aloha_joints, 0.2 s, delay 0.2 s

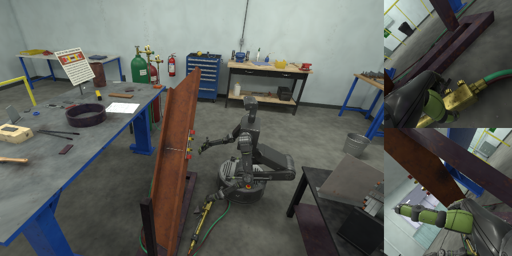R joints 25 3 -23 48 121 -82 -24, 414 44 457, -62 77 18, 79 59 18, 79, tips 115 6 68, 21 100 126, 4 100 126, -12 100 121, -33 99 105. L joints -20 22 3 64 77 -18 -62, 259 384 99, 1 -1 -100, -100 8 -1, 44, tips 15 -6 124, 15 -87 125, 6 -44 74, -10 -40 66, -21 -39 60. Torso joints 26. Base. Camera 55 1682 1703, 26 -82 -50, -95 -32 3
[-0.350, 0.391, 0.052, 1.123, 1.343, -0.310, -1.078, 0.46, 0.015, -0.006, 0.124, 0.015, -0.087, 0.125, 0.006, -0.044, 0.074, -0.010, -0.040, 0.066, -0.021, -0.039, 0.060, 0.437, 0.058, -0.394, 0.838, 2.120, -1.434, -0.423, 0.82, 0.115, 0.006, 0.068, 0.021, 0.100, 0.126, 0.004, 0.100, 0.126, -0.012, 0.100, 0.121, -0.033, 0.099, 0.105, 0.026, 0.000, 0.000, 0.000]

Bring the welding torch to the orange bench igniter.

[-0.265, 0.338, 0.093, 0.942, 1.584, -0.325, -1.417, 0.46, 0.015, -0.006, 0.124, 0.015, -0.087, 0.125, 0.006, -0.044, 0.074, -0.010, -0.040, 0.066, -0.021, -0.039, 0.060, 0.437, 0.058, -0.394, 0.837, 2.120, -1.435, -0.424, 0.82, 0.115, 0.006, 0.068, 0.021, 0.100, 0.126, 0.004, 0.100, 0.126, -0.012, 0.100, 0.121, -0.033, 0.099, 0.105, 0.026, 0.000, 0.000, 0.000]
